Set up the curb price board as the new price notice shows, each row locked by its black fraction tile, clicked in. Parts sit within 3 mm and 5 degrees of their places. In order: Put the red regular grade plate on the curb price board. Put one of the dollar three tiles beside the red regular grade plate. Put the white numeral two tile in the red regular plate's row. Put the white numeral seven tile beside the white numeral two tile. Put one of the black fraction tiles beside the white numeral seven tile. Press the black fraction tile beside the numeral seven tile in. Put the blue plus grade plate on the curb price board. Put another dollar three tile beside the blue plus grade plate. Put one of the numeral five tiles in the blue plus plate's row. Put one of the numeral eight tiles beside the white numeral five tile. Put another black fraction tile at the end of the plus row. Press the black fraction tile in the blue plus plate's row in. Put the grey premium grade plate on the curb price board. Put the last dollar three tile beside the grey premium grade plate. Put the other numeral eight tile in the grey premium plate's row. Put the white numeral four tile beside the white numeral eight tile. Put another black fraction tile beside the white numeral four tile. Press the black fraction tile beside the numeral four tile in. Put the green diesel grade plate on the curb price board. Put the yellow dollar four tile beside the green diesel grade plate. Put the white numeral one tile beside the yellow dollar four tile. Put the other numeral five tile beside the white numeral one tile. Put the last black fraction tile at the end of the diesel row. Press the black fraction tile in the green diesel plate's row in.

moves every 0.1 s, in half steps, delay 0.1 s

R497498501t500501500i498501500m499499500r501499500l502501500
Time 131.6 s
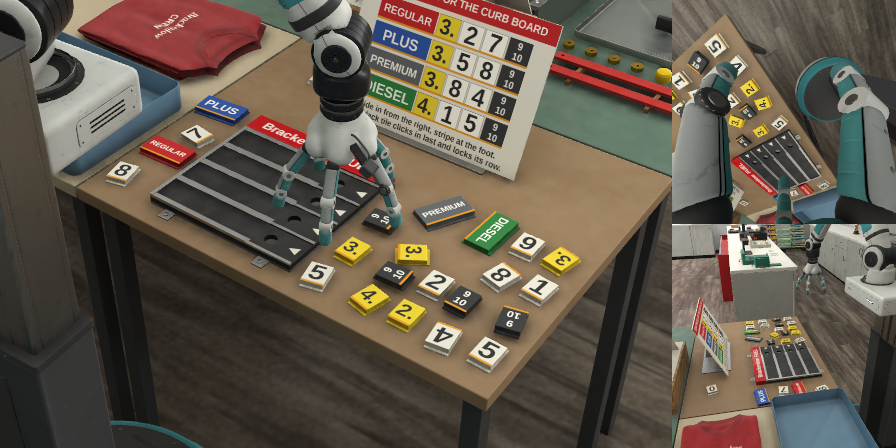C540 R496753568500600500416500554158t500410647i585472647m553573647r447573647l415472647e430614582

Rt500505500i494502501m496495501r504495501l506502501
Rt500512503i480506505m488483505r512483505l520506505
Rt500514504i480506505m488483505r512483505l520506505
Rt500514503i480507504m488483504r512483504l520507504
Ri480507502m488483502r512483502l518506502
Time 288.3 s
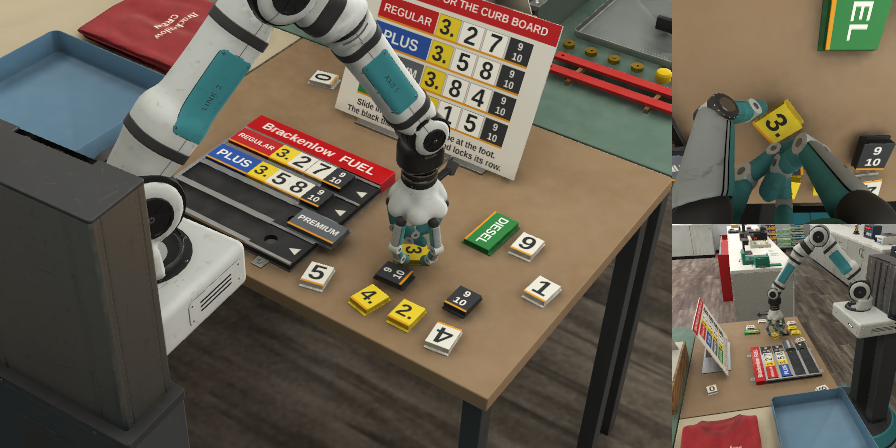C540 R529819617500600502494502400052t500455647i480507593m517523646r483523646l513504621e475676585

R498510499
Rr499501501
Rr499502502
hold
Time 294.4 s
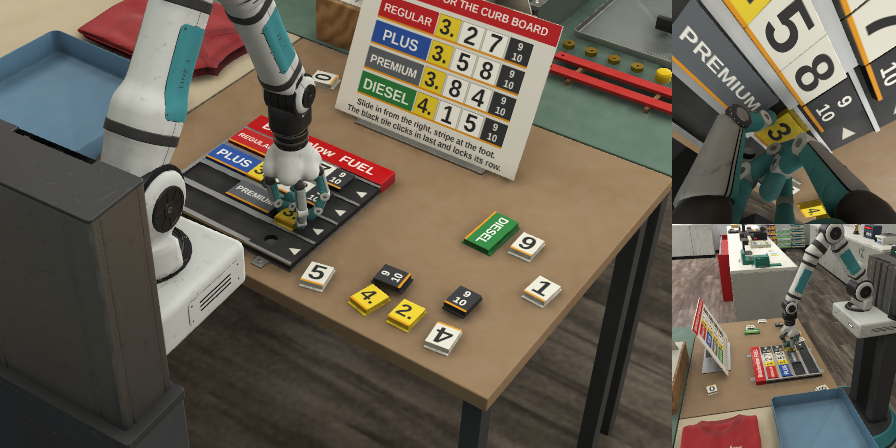C540 R474817643501600498579498439040t500472647i480507593m515523648r485524649l513504621e447668598

R491500504
hold
hold
R501500498t500488500m502502500r498502500
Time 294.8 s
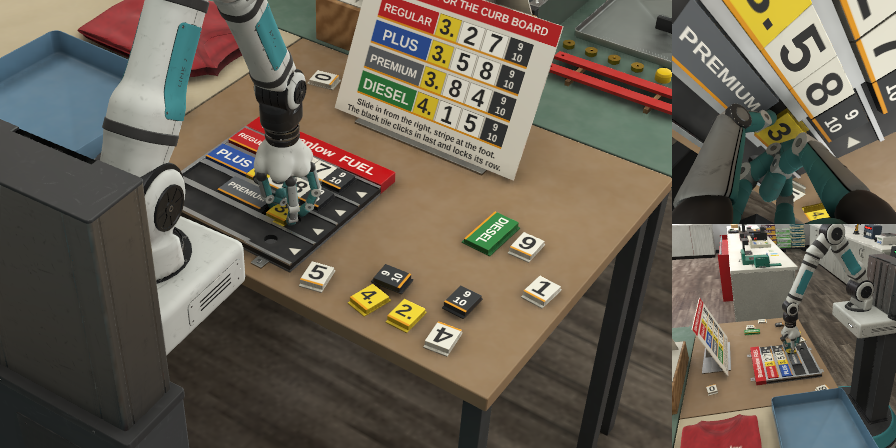C540 R472817644501600498579498439040t500472647i480507593m515523648r485524649l513504621e447668598

Rt500485498m503504500r497504500
Rt500487496m504505500r496505500
Rt500485498m502504501r496506501
Rt500495501m500501501r498506502
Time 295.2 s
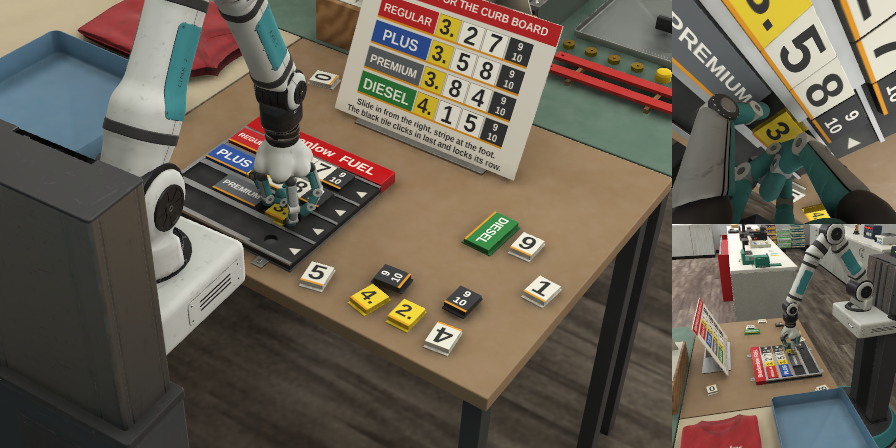C540 R472817644501600498579498439057t500456644i480507593m518527648r482527648l513504621e447668598

Rt500500503m498498501r500503502
Rt500505502m496496500r502500502
Rm495495499r504497501
Rm497497499r505495500
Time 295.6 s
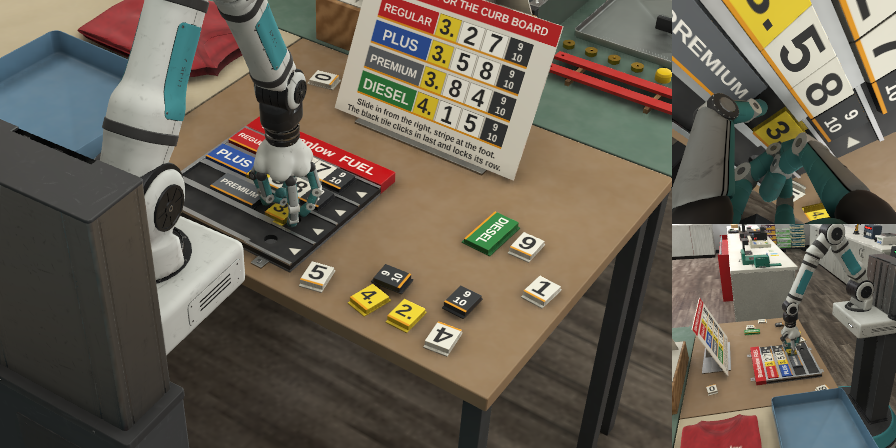C540 R472817644501600498579498439053t500457647i480507593m515524648r483527650l513504621e447668598

Rm501500500r506493499
Rm502502500r506492497
Rm502502500r504495496
Rr499500498
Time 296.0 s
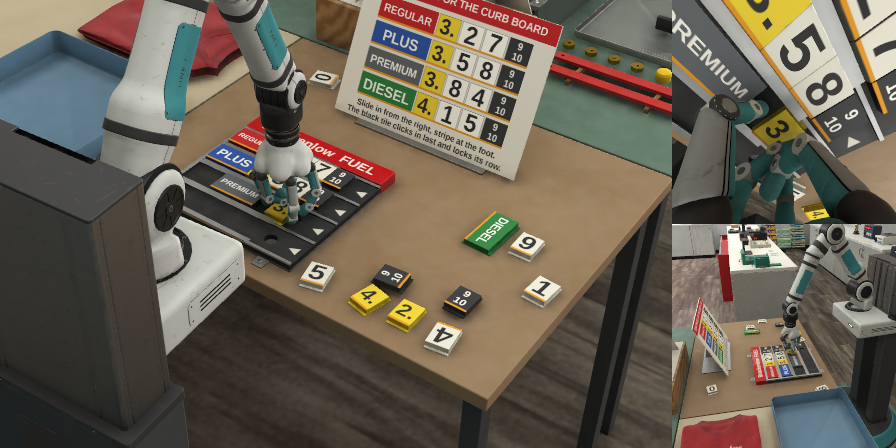C540 R472818644501600498579498439047t500457647i480507593m515524648r489520648l513504621e447668598

Rm501501500r496504500
R499496497m502502501r496505502
R501486498m503502501r497504502
R499474497m502501500r497503501
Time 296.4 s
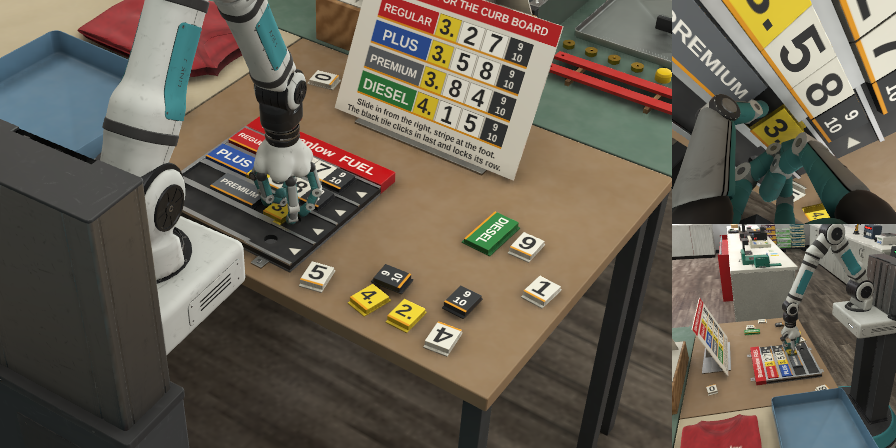C540 R472816644501600498579498439052t500457647i480507593m517525648r485524648l513504621e446667597

R491464500t500501500m502501499r497502499
R478460507500498500500t500502500
R450468519500494500500m501501499r498501499
R420478533500492500500r498501499
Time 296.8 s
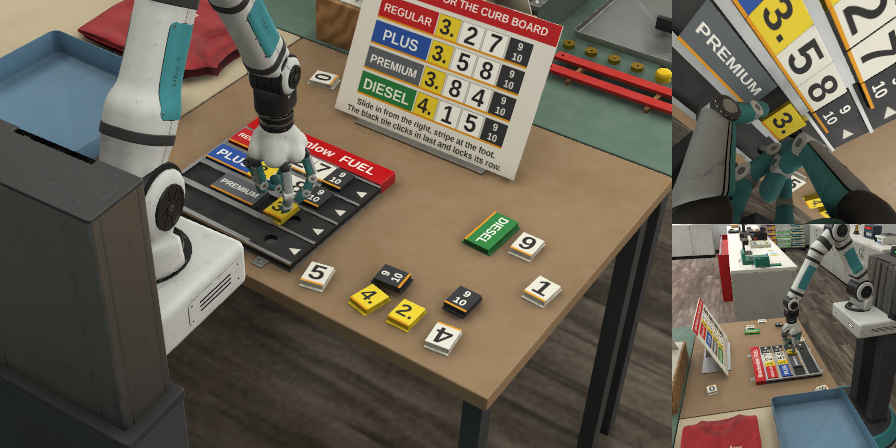C540 R466809646501600499581498441054t500459647i480507593m518526647r482526647l513504621e441664593

R400484541501492503500
R391486545501492503500
R388488546501490503500
R387492545502490501500
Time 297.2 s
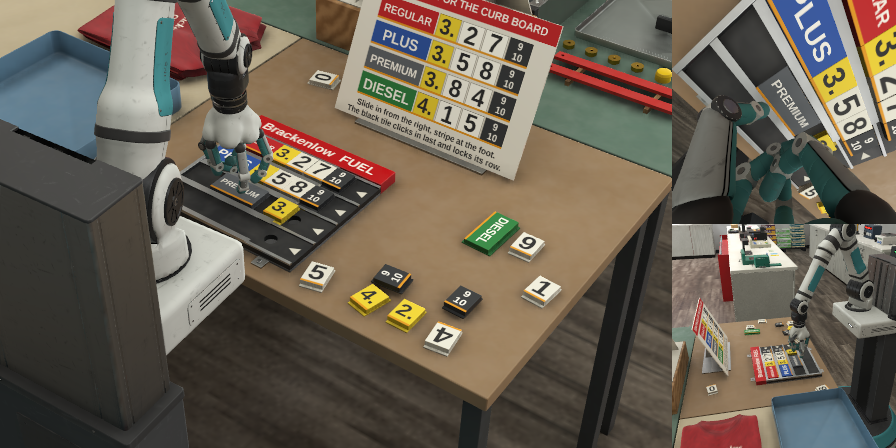C540 R443806656501600499584499447055t500459647i480507593m519527647r481526647l513504621e432663595

R388496546504490502500
R389502544503490504500
R388506546501490503500
R388510546501490503500
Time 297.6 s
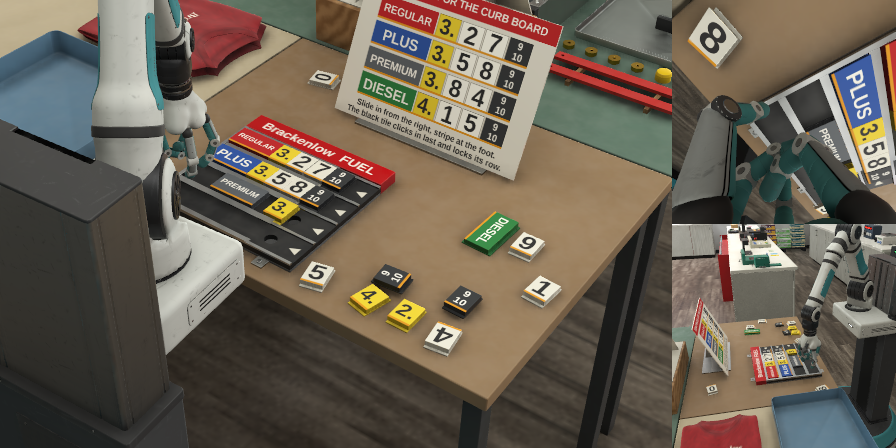C540 R419807667501600499588499453055t500459647i480507593m519527647r481526647l513504621e422666601

R392518543503490504500
R404524538503490504500
R426526529
R451524520501496503500
